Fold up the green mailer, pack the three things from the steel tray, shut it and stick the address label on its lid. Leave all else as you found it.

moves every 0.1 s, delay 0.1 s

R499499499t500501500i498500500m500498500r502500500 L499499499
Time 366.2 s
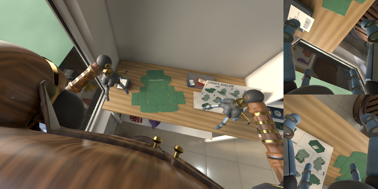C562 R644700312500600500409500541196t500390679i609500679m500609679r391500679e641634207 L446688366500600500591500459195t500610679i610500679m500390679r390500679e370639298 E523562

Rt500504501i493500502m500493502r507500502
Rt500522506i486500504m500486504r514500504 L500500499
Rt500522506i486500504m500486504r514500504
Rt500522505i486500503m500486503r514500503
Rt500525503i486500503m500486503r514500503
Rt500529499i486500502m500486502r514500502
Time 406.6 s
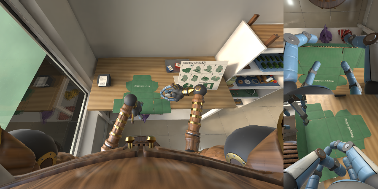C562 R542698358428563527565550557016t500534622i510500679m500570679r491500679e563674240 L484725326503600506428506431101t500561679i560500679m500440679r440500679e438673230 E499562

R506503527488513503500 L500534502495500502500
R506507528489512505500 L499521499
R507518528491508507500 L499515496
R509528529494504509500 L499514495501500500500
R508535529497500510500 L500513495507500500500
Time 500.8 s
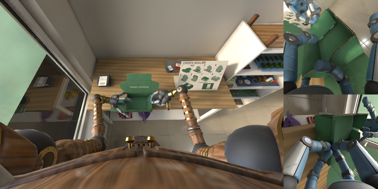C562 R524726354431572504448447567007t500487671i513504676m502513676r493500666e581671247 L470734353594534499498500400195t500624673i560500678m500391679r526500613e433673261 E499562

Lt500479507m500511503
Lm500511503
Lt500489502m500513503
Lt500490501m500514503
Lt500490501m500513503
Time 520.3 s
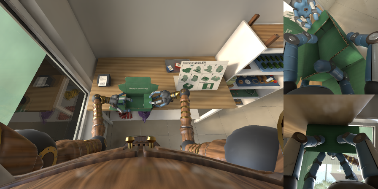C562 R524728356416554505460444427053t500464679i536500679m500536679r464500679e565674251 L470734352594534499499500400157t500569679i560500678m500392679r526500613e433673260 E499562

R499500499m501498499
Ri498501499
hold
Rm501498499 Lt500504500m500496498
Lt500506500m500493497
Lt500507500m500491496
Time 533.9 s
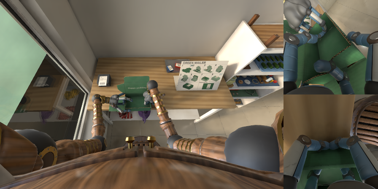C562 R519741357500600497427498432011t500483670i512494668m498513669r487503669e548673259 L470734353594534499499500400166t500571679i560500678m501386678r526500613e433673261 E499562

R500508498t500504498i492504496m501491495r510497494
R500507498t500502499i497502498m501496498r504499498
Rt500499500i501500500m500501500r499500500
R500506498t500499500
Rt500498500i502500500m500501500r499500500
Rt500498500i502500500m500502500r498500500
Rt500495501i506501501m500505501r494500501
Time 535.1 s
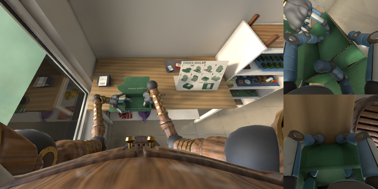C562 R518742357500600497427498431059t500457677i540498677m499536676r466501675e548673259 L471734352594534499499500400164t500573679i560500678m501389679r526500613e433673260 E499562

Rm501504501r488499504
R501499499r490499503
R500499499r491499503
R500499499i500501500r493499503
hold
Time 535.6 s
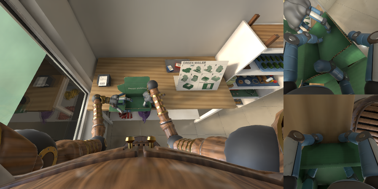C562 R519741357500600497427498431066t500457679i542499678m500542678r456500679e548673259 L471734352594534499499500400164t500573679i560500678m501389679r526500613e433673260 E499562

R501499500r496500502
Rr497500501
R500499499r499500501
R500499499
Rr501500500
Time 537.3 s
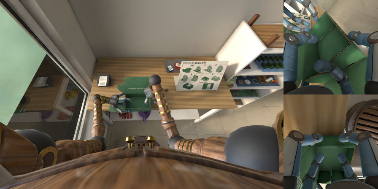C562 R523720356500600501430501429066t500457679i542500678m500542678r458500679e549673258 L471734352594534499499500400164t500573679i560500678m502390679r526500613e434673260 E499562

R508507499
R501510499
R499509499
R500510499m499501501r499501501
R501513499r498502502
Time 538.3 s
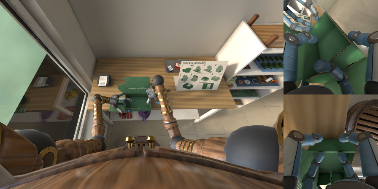C562 R525723357498600500430499428064t500457679i542500678m503541677r460498677e551673258 L471734353594534498498500400164t500573679i560500678m502389679r526500613e433673261 E499562

R502500497502500498500m493505504r493505504
R500489496504500499500m493506504r493506504
R490486494505500500500m495505503
R483487493505500500500m501500500r502499499 Lt500494500m496495497
R488493495m504497498r503497498 Lt500491500m494495497
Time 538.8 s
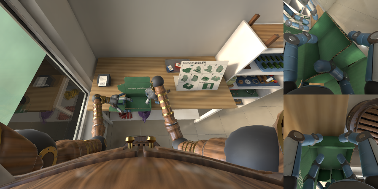C562 R522718355498600506430502429070t500457679i542500678m496546681r453504681e554674255 L471734352594534498498500400164t500573679i560500678m502390680r526500613e433673260 E499562

Rr504497498 Lt500488500m493495496
R500500499r502498499 Lt500488500m495495496
Lt500491499m499498498
Lt500496499m504504501
hold
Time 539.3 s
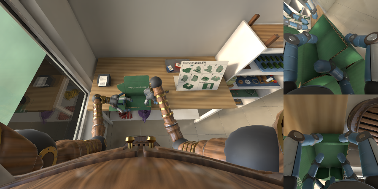C562 R520718355498600507430504429066t500457679i542500678m500543679r457500679e555674255 L471734352594534498498500400163t500564679i560500678m496380673r526500613e433673260 E499562

Lt500521500m499491495
Lt500519500m495487493
Lt500521499m494487493
Lt500510500m499496497
Lt500505501m501502501
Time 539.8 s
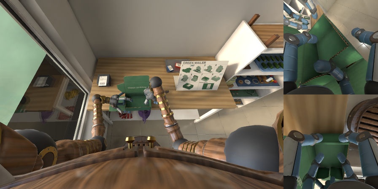C562 R520718355498600507430504429066t500457679i542500678m500543679r457500679e555674255 L471734352594534499498500400195t500586679i560500678m493371668r526500613e433673260 E499562

Lt500502502m502504502
Lt500503501
Lt500505501
Lt500506500
Lt500506500
Lt500506500
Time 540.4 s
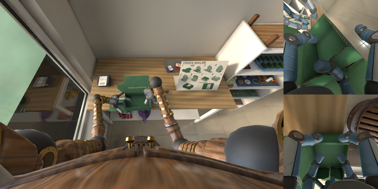C562 R520718355498600507430504429066t500457679i542500678m500543679r457500679e555674255 L471734352594534499498500400195t500595680i560500678m495374669r526500613e433673260 E499562

Lt500506500
Lt500506500
Lt500507499
Lt500508499
Lt500508498
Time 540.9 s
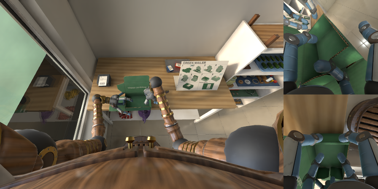C562 R520718355498600507430504429066t500457679i542500678m500543679r457500679e555674255 L471734352594534499498500400195t500605680i560500678m495374669r526500613e433673260 E499562

Lt500508498
Lt500508497
Lt500508497
Lt500507497
Rm500499500r501500500 Le504499503
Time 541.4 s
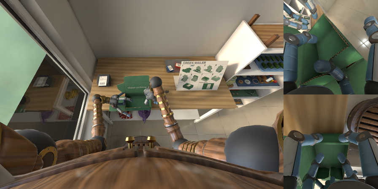C562 R520718355498600507430504429066t500457679i542500678m500543679r457500679e555674255 L471734352594534499498500400195t500618676i560500678m495374669r526500613e433673260 E499562

Rt500506500i495500500m500493500r507500500 L488494499502497502500
Rt500511500i489500500m500489500r511500500 L469485498503492504500
R490500501499500500500t500504499i495500499m500494498r506500498 L454479497504488506500m502500501
R474500504499499500500t500511496i483500494m500483493r517500493 L452477497505487506500t500499501m503500501
R465502506498498499500t500503500i498500500m500497500r503500500e465496512 L453480495504487505500m504500501
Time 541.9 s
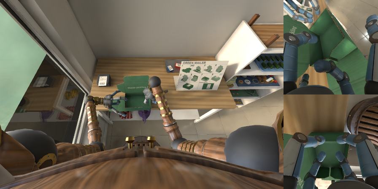C562 R516718355498600506430503428050t500465678i535500678m500534678r466500678e553673255 L456728353591540513511505401195t500621675i560500678m496374670r526500613e432674252 E499562

R464506506498499499500t500504499i495500499m500495499r505500499e463495512 L453483489502486503500m503500500
R469515504498499499500t500510496i487500494m500487494r513500494 L455488482500485501500
R483526502498499499500t500500501i501500500m500500501r500500501 L457492474498485499500
R492533499t500504499i494500498m500493498r507500498 L461494468497485498500
R495535498499500500500t500493503i510500505m500510505r490500505 L466495464497484497500
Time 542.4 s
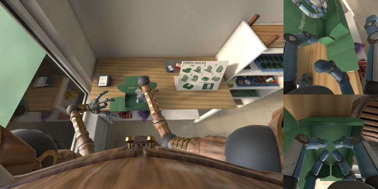C562 R502727358500600501432500427030t500473676i524500674m500523675r477500675e540671261 L430721345582544536538506408195t500620676i560500678m500374670r526500613e431673236 E499562

R497531498t500496502m500508503 L482499460498485497500
R499524499500500500500i507500504 L503505457499487498500
R501516499 L518509455500489498500
R501509499 L525510454500490498500
R502504497 L522507464500492498500
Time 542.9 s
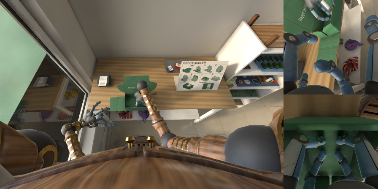C562 R500741359500600499432500427043t500469679i532500679m500531678r469500678e539671262 L427723323572543554560501420195t500620676i560500678m500374670r526500613e435667207 E499562

R502503492500501500500t500499500 L511503483e507491480
R501503489500502500500
R501503488500502501500m501501501
R501503487499502501500r499500501
R502503486499502500500t500500501i503501501m501502501
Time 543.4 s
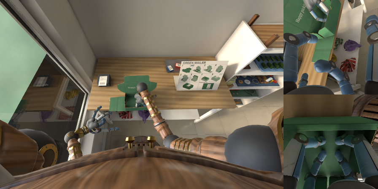C562 R500741355500600501430500428043t500468678i530499678m499530678r469500678e542672260 L430724317570542558564500423195t500620676i560500678m500374670r526500613e439662195 E499562

R502503488
R502505494i503500501r498501501
Rm502503501r498502501
R501505498
Ri503500501m502503502
Rt500498501r497502501
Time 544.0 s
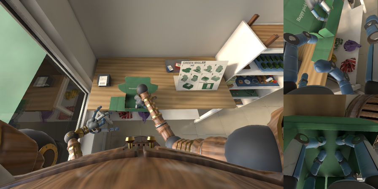C562 R500741352500600501429501430042t500469679i531500678m499531678r469499678e545673258 L430724317570542558564500423195t500620676i560500678m500374670r526500613e439662196 E499562

hold
Ri503499502 Lt500495501i495500502m500513506r496500511
Rm502504502 Lt500475509
Rt500498501 Lt500475509i494500502m500513506r496500511
Rm503505502r497502502 Lt500475507i494500502m500514505r495500511
Lt500474505i494500502m500514505r495500511
Lt500474503i493500501m500514505r494500511
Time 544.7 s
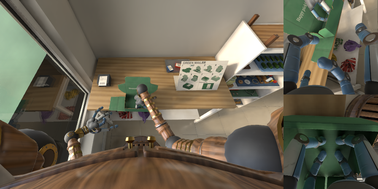C562 R500741352501600500429501430042t500469679i531500679m499530678r469500679e545673259 L430724317570542558564500423185t500594685i554500681m500389677r521500626e439662196 E499562

Rm502505502 Lt500474501i491500499m500514503r494500510
Rt500498501 Lt500474499i490500499m500514503r493500510
Rm502505502 Lt500474497i490500499m500514503r493500510
Rm502506502 Lt500476496i491500499m500514502r492500510
Lt500478495i490500498m500514501r493500508
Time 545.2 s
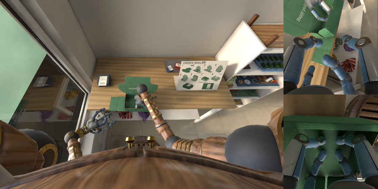C562 R500741352500600500429500430043t500469679i531500679m500531679r469500679e545673259 L430724317570542558564500423122t500552687i542500681m500410683r512500642e439662196 E499562

Lt500481496i491500498m500514501r495500507
Ri504500501 Lt500483496m500513501r497500506
R502505498i504500501m501506502 Lt500488497m500511501
R502501499i504500502 Lt500494498m500511501r498500505
R500498500500500500500t500497501r496501501 Lm500511500r498500504
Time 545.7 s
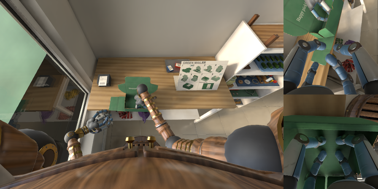C562 R500741352500600500429500430043t500469679i532500679m501532679r469500679e545673258 L430724317570542558564500423072t500522680i531500679m500430684r504500654e439662196 E499562

R493498500500501500500 Lm500510500r498500504
R488499499500502500500t500501500i501499501m500501501r499499500 Lm500510500r498500504
R486499499t500502499i499500500m499499500r502499499 Lm500510500r498500504
R488500498500501500500m499496499 Lm500510500r498500504
R494500495i497500498 L501500499m500510499r497500504
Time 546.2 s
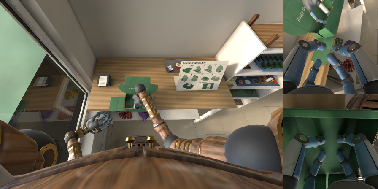C562 R496740352500600500427500431049t500467679i535499681m501536681r466501680e542672259 L430724317570542558564500423055t500520679i530500679m500445685r501500660e439662195 E499562

R499499492m499497499 Lm500510499r497500504
R501499491500499501500i498501499m499498499 Lm500510499r497500504
R502500491500498501500 Lm500510499r497500504
R502500492500498500500 Lm500510499r498500504
R501499493500498500500 Lm500510498r497500504
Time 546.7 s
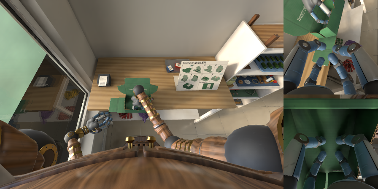C562 R494740349500600500428500431044t500468679i532500679m500532679r467501679e544673258 L431724317570542558564500423040t500520679i530500679m500460684r497500666e439662195 E499562

Lm500510498r497500504
R502500499 Lm500510497r497500504
R508500504 Lm500510497r497500504
R513499507 Lm500508498r496500504
R514499509 Lr496500504
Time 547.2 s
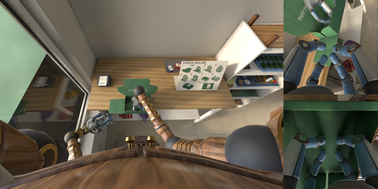C562 R495740348500600500429500429044t500468679i532500679m500532679r467501679e546673257 L431724317570542558564500423025t500520679i530500679m500475681r493500673e439662196 E499562

R513501508 Lm500503499r496500504
R510505504 Lr496500503
R506506500 Lr496500503
R504505499i500499500r501499500
hold
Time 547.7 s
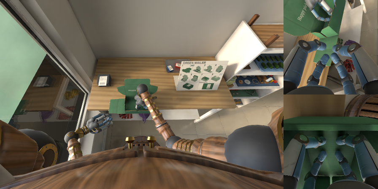C562 R500741351500600500429499429043t500469678i532501679m499531679r467501679e546673258 L430724317570542558564500423020t500520679i530500679m500480679r487500678e439662196 E499562

R503505499
Ri500498500m501501500r501498500
Rt500499501 L501505500501499499500
Rr502498500 L499524501502498497500
Ri501498501 L498540503504496496500
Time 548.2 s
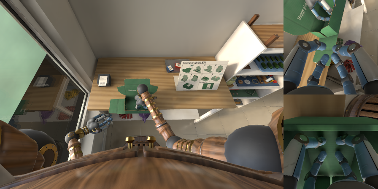C562 R500741352500600500429500429043t500469678i531500678m499532678r468501678e546673258 L430727317570541559565500424020t500520679i530500679m500480679r485500679e439662196 E499562

Rt500498501m501500501r501498501 L498546504505495496500
L498547504505495496500
R503505498500500500500t500497501r500499501 L497547503504495496500
L498546504503496496500
Rt500497501i502499501r499499500 L500544509503496497500
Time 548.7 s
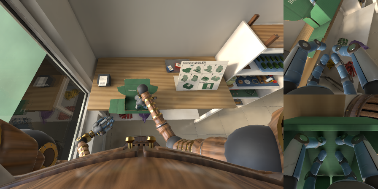C562 R500741352499600500429500429043t500469679i531500679m500532679r469499679e547673258 L429752320568527568571500430020t500520679i530500679m500480679r485500679e438668211 E499562

L504536518503496497500
Rm502501500r499500500 L511520530
Rm502501501 L512503534
Rt500498502r498500501 L502485519498501502500
Rt500497502 L493473503498503502500
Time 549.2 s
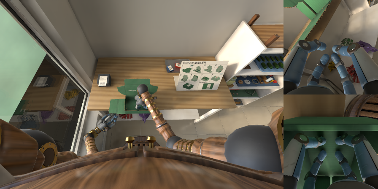C562 R501741351500600500429500429043t500469678i531500678m500532679r469499679e547673258 L432763333566521572574500432020t500520679i530500679m500480679r485500679e435673231 E499562

Ri503499502r498500501 L492468497498504502500
L495467499499505503500i499500500
L499469500501509505500
L503472500503512507500i501499500
Rr498501500 L505476501505513508500i503499501
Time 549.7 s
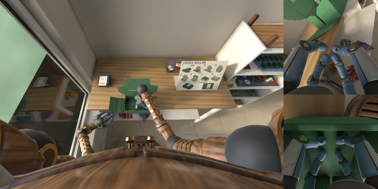C562 R500741352500600500429500429043t500469679i531499679m500531679r469499679e547673258 L429747333572528563565504424020t500520679i528500678m500480679r485500679e436671222 E499562

Rt500496501i503500501 L506480500507513508500i505499501
L508482500508513508500i507499502
Rm502501500r500501500 L510482500508514508500i507500502
L511482501508514507500i506501502
Rt500496502 L512484502508513507500i503502501
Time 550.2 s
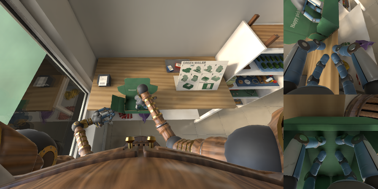C562 R501741351500600500429500429043t500469679i531499679m500531679r467500679e547673258 L433737333582533548541524412020t500520679i532499680m500480679r485500679e434671223 E499562

Ri504501502 L513485501508513507500i500502500
L513485501509513507500i496502499
L514485501510513507500i494501498
Rm501501501r501500501 L516486501510513507500i494500499e494500502
L518487501510512507500i497497500
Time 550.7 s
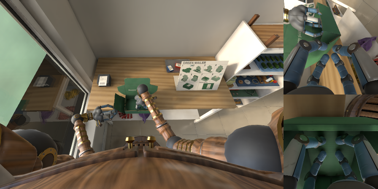C562 R501741351500600500429500429043t500469679i531500679m501532679r467500679e547673258 L440729333587537533515544411020t500520679i527502678m500480679r485500679e432672225 E499562

Rt500495502 L520488502511511506500i501497501
L522489502511512506500i503499501m502499501
Rr501499500 L524491502510512506500i504500501m504499501
L524492502508512506500m505499501
Rm500501501 L521494504505511505500m505499501
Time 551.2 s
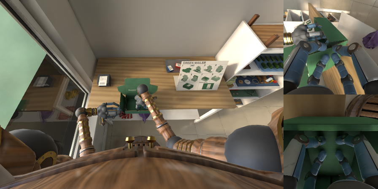C562 R500741351500600501429500429044t500468679i532500679m501532679r468500679e547673258 L452723333588543521489561422020t500520679i529500679m500480679r485500679e430672225 E499562

L512497510502506503500m504498500
Ri504501502 L503499515m501498500
Rm499502500 L499499517m497497500
L499499519i497497499m496499500
Rt500498501 L500500519i495494498m497501500
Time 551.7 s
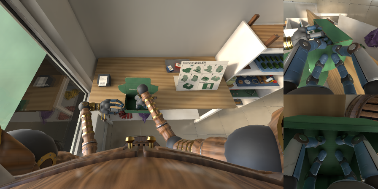C562 R501741352500600501429501429046t500466679i531500679m500531679r469499679e547673258 L455722340588545515480563425021t500520679i532503680m502479679r485500679e430673233 E499562

Rr499501500 L500500517i493491497
Rt500501500 L500499509i492491496
Rt500502500 L501499503i493491497
Rt500503499i504500501 Li496492499
Rt500504499 Li500494501
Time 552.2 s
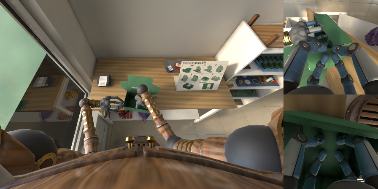C562 R501741352501600501429501430049t500464680i532501679m499533679r468500679e547673257 L455722345588545514480563425020t500520679i526498677m500480679r485500679e431674239 E499562

Rt500504499 Lt500508499i506495499m500494500r494500500
Rt500504500m502500501 Li506496499
Lt500508499i506497499m500494500r494500500
Rt500504499 Lt500511501i506499499m500494500r494500500
Rt500504499m503500500 Lt500510501i506500499m500494500r494500500
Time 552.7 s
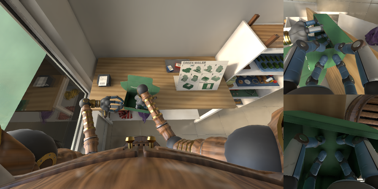C562 R501741352500600501429501430046t500466680i533501679m499532679r468500679e547673257 L455722345588545515480563425035t500528678i530497675m500474679r479500679e431674239 E499562

R501506497t500504498i502500501 Li506502499m500494500r494500500
Li508502501m500494500r494500500
Rm503501501 Li505502502m501494500r494500500
Rt500499501 Li502500502m501494499r494500500
Rt500498501i501501501 Lm501494500r494500500
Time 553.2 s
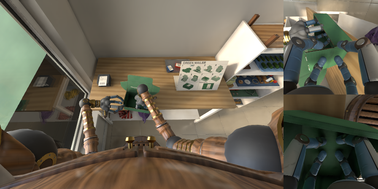C562 R501741351500600500429500430041t500471678i533499679m500531679r468500679e546673258 L455722345588545515481563425050t500537679i540499676m500467678r471500679e431674239 E499562

Rt500498501m502502501 Lm501492500r493500500
Li499500500m501490502
Rt500498500 Lm501491503
Ri500502501 L501499498m501497503
Rt500497501m501503501 L501499493m500505501
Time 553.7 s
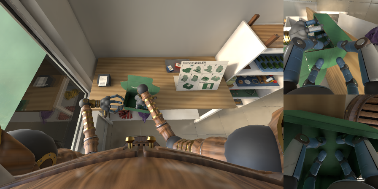C562 R501741351500600500429500430042t500469678i533499679m500531679r468500679e546673258 L455722345588545515481563425061t500537679i539498677m500457679r463500679e431674239 E499562

L502499488m500506501
Rt500499501 L503500486m500508500
Ri499502502m501503501 L503500486m501509498
L503500486m502510496
Ri499502501m501504501 L499500488m503506497
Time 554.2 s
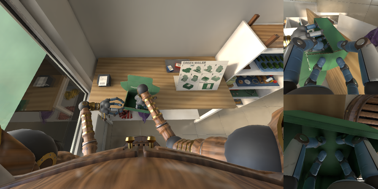C562 R501741351500600500429500429043t500468679i532499679m500531679r468500679e546673258 L455722339588545516481563425053t500537679i539498676m499465680r463500679e430673233 E499562

L487501493500499500500m504501498
Rt500499500 L475502499500497499500m504494500
Ri500502501 L471505500501495499500m502492501
L472509498501494499500m499490502
Rm501502500 L472511497500494499500m496488503
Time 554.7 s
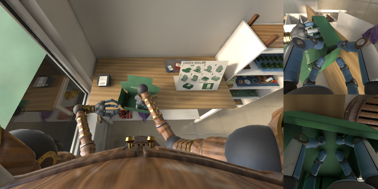C562 R501741351500600500429500430045t500468679i532500679m501533679r468501679e546673258 L444724337587544521486564424054t500537679i539498676m503464677r463500679e430673232 E499562

Ri500502500 L473512497500494499500m494492503
Rm500502500 L473511498500494499500m497500502
Rr501499500 L473512498500495500500m499505500
Rm500501500 L476516498i499501501m502507499
L482516498500499500500
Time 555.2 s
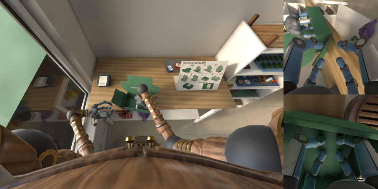C562 R501741351500600500429500430046t500468679i532500679m501533679r468501679e546673258 L428731337586542530496564423059t500537679i539498677m498459680r463500679e430673236 E499562

Ri500502501m500500501 L491509499i499501502
hold
hold
R500502499t500498500i501503500m499502500r499499500
R499499501t500492500i508503500m499508500r492499500
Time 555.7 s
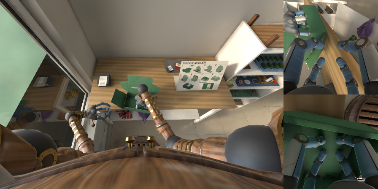C562 R501741351500600500429500429045t500468679i532500679m500532679r469500679e546673258 L424735337586542530496564423056t500537679i538499679m500462680r463500679e430674241 E499562

R496498503t500486500i516503500m499516500r486500500
R493498504t500487500i517500500m500514500r486500500 Li500501500
R492498505t500493500i509498500m500509500e485497503
R492499505500499500500
R496500501500496500500
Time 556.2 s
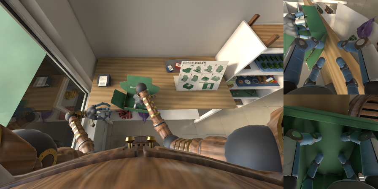C562 R498740354500600500429500429074t500453679i548501679m500547679r454499679e542672259 L424735336586542530496564423056t500537679i538500679m500462680r463500679e430674240 E499562

R501499499501493500500i499499500
R503499498501491500500m501500500
R503500498500490500500
R503500499500491500500
R503500499500491500500
